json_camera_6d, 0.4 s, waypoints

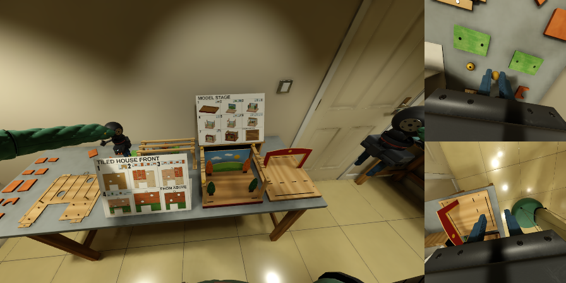R 583 100 541, 0 76 65, 9 65 -75, 40. L -539 94 909, 0 76 65, -9 -65 75, 17. Base. Camera 721, 0 -76 -65
{"right": {"position": [0.583, 0.100, 0.541], "rotation": [0.996, -0.059, 0.072, 0.093, 0.651, -0.754], "gripper": 0.040}, "left": {"position": [-0.539, 0.094, 0.909], "rotation": [-0.996, 0.058, -0.068, -0.089, -0.650, 0.755], "gripper": 0.017}, "base": [0.000, 0.000, 0.000]}

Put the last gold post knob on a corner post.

{"right": {"position": [0.583, 0.100, 0.541], "rotation": [0.996, -0.059, 0.072, 0.093, 0.651, -0.753], "gripper": 0.040}, "left": {"position": [-0.481, 0.008, 0.810], "rotation": [-0.996, 0.058, -0.068, -0.089, -0.650, 0.755], "gripper": 0.000}, "base": [0.000, 0.000, 0.000]}
